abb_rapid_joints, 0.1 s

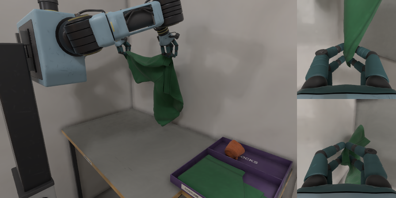R joints 109 30 -95 85 -101 77 57, 636 -116 546, 53 0 -85, -85 1 -53, 0, tips 19 -10 128, 19 5 128, -19 8 129, -19 -11 130. L joints 66 40 -30 90 48 -99 22, 636 307 561, 57 0 -82, -82 0 -57, 0, tips 19 10 129, 19 -7 128, -19 -8 129, -19 8 128. Torso joints 933. Base. Camera -156 -747 574, 66 70 -27, 72 -69 -3
T_ROB_R: MoveAbsJ [108.8,29.8,-95.5,84.5,-101.0,76.7,57.1], vmax, fine, tool0;
T_ROB_R: g_MoveTo 0.0;
T_ROB_R: Set_thumb [18.8,-9.6,128.5];
T_ROB_R: Set_index [18.6,4.9,127.9];
T_ROB_R: Set_middle [-18.6,7.9,128.9];
T_ROB_R: Set_ring [-18.6,-10.6,130.0];
T_ROB_L: MoveAbsJ [65.8,40.2,-29.8,89.8,48.0,-99.1,22.2], vmax, fine, tool0;
T_ROB_L: g_MoveTo 0.2;
T_ROB_L: Set_thumb [18.7,9.9,128.8];
T_ROB_L: Set_index [18.6,-6.6,128.0];
T_ROB_L: Set_middle [-18.6,-8.4,129.1];
T_ROB_L: Set_ring [-18.6,7.5,128.2];
Set_torso [933.5];
Set_base [0.0,0.0,0.0];

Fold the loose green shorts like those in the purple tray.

T_ROB_R: MoveAbsJ [108.4,29.2,-95.5,82.9,-100.9,76.3,56.2], vmax, fine, tool0;
T_ROB_R: g_MoveTo 0.5;
T_ROB_R: Set_thumb [18.5,2.9,122.4];
T_ROB_R: Set_index [18.6,-14.7,116.6];
T_ROB_R: Set_middle [-18.6,-14.5,115.8];
T_ROB_R: Set_ring [-18.6,13.5,116.3];
T_ROB_L: MoveAbsJ [66.2,39.6,-30.2,88.2,47.6,-98.5,21.5], vmax, fine, tool0;
T_ROB_L: g_MoveTo 0.0;
T_ROB_L: Set_thumb [18.4,-1.8,123.6];
T_ROB_L: Set_index [18.6,10.7,118.7];
T_ROB_L: Set_middle [-18.6,11.9,117.8];
T_ROB_L: Set_ring [-18.6,-11.0,118.3];
Set_base [-1.5,-0.1,0.0];
